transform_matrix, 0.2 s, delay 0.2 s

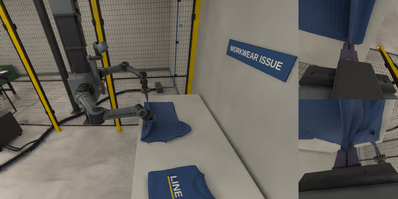R 588 -297 946, 30 67 -68, -92 39 -2, 7. L 569 214 879, 12 -1 -99, -99 10 -12, 3. Base. Camera 502 -1300 1713, 5 87 -49, 100 -9 -5
right matrix: -0.246 -0.922 0.298 0.588 -0.634 0.386 0.670 -0.297 -0.733 -0.024 -0.680 0.946; gripper: 0.007
left matrix: -0.098 -0.988 0.119 0.569 -0.995 0.097 -0.013 0.214 0.001 -0.120 -0.993 0.879; gripper: 0.003
base: 0.000 0.000 0.000

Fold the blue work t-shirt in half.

right matrix: -0.486 -0.814 0.318 0.636 -0.513 0.560 0.650 -0.302 -0.708 0.153 -0.690 0.912; gripper: 0.000
left matrix: -0.089 -0.996 0.005 0.590 -0.996 0.089 0.005 0.212 -0.006 -0.005 -1.000 0.865; gripper: 0.000
